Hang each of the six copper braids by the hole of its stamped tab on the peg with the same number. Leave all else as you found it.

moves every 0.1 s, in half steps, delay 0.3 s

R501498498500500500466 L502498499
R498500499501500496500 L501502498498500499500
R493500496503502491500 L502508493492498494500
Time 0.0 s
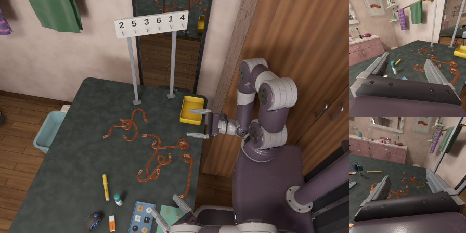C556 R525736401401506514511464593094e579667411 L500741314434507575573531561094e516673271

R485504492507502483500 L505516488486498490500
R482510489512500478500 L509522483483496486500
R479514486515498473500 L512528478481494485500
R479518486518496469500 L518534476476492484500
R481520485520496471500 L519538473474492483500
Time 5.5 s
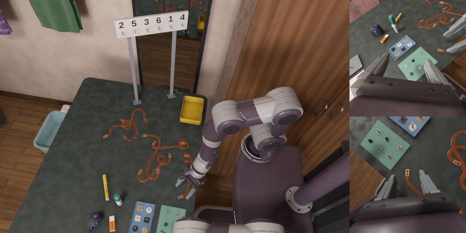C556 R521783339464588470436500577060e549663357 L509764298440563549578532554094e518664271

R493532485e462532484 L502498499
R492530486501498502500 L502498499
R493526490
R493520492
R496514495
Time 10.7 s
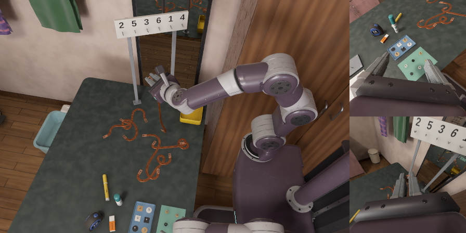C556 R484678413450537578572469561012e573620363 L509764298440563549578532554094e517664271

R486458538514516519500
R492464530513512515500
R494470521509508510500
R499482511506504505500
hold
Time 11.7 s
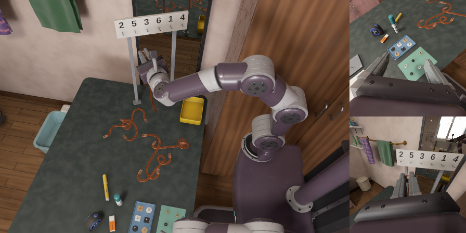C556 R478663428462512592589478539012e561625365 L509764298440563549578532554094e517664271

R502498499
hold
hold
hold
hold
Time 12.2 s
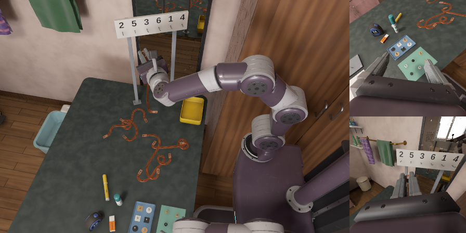C556 R478663428462512592589478539012e561625365 L509764298440563549578532554094e517664271

hold
hold
hold
hold
hold
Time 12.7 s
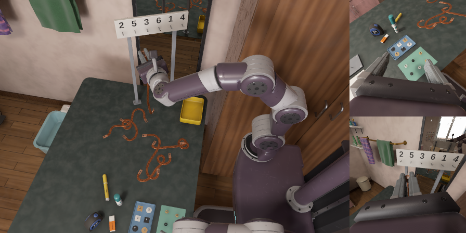C556 R478663428462512592589478539012e561625365 L509764298440563549578532554094e517664271

hold
hold
hold
hold
hold
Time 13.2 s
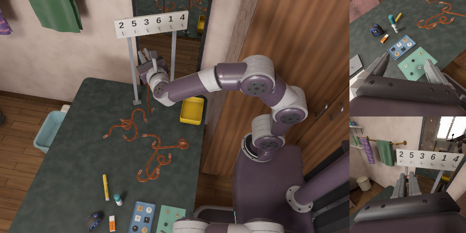C556 R478663428462512592589478539012e561625365 L509764298440563549578532554094e517664271

hold
hold
hold
hold
hold
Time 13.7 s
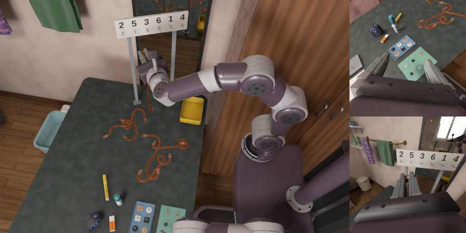C556 R478663428462512592589478539012e561625365 L509764298440563549578532554094e517664271

hold
hold
hold
hold
R519498507502498501500
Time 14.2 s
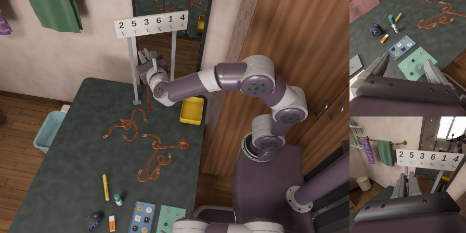C556 R478663428462512592589478539012e561625365 L509764298440563549578532554094e517664271

R538496516505498503500
R556490525507500504500e537488503
R569488533509502503500
R579488541511504501500
R586488549511508501500
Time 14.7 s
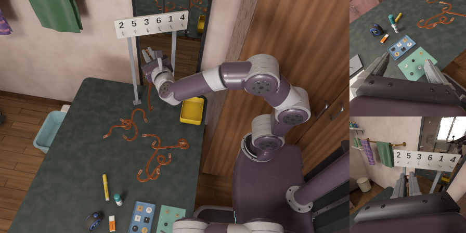C556 R483663430461509592589479540012e564624366 L509764298440563549578532554094e517664271

R585486553511510503500
R584488556511510503500
R581492561509508501500
R574494565506504500500
R558498566502500501500
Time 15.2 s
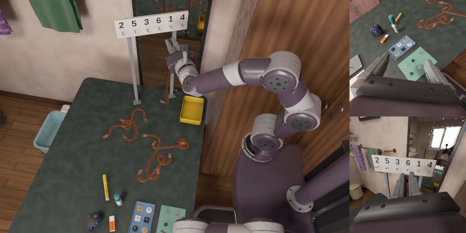C556 R504660443465499594591477534012e576622366 L509764298440563549578532554094e517664271

R540504561501496502500
R518512553501496502500
R503516545500496500500
R496516535
R495514525
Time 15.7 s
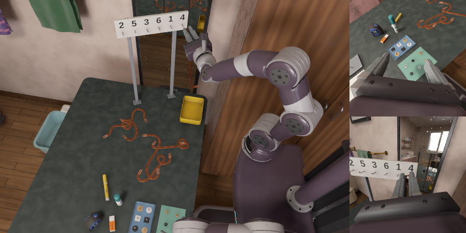C556 R519660461465495593591476533012e581620369 L509764298440563549578532554094e517664271

R496510516
R499506511501500502500
R499504504
hold
hold
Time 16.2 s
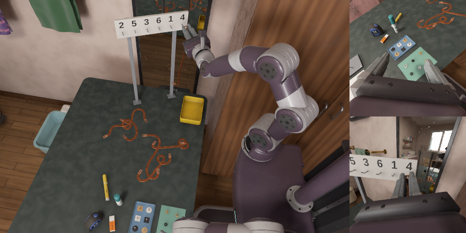C556 R518664468464495593591476534012e576623376 L509764298440563549578532554094e517664271

hold
R504496499
hold
hold
hold
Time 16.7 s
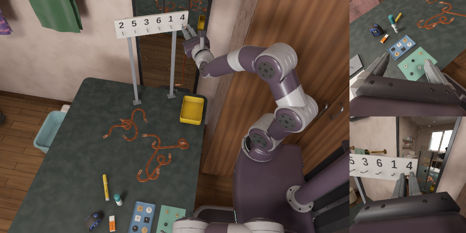C556 R518665469464495593591477534012e575623377 L509764298440563549578532554094e517664271

hold
hold
hold
hold
hold
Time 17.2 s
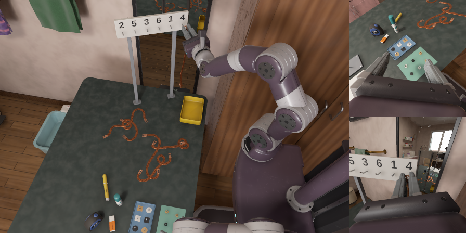C556 R518665469464495593591477534012e576623377 L509764298440563549578532554094e517664271

hold
hold
hold
hold
hold
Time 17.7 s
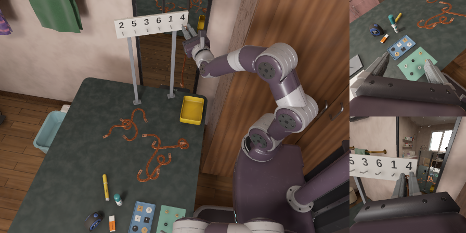C556 R518665469464495593591477534012e576623377 L509764298440563549578532554094e517664271

R498502507
R496504514
R498506513e488498516 Le502500499
R499504511
R500504508
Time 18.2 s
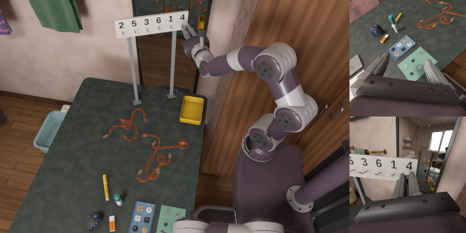C556 R517665470464494593591477534012e575624377 L509764298440563549578532554094e517664271

R501506510
R499506511
R499506509
R500502506
R502500506
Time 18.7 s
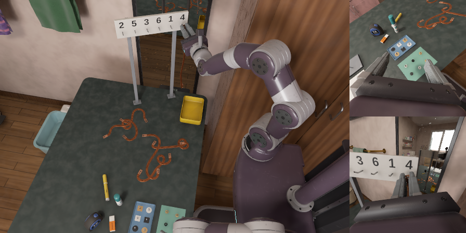C556 R517667474464495593591476534012e572624381 L509764298440563549578532554094e518664271

R501498504
hold
hold
hold
hold
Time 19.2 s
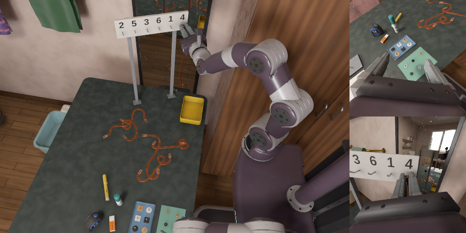C556 R516668476464495593591476534012e571625383 L509764298440563549578532554094e518664271

R503496497
hold
R503496497
hold
hold
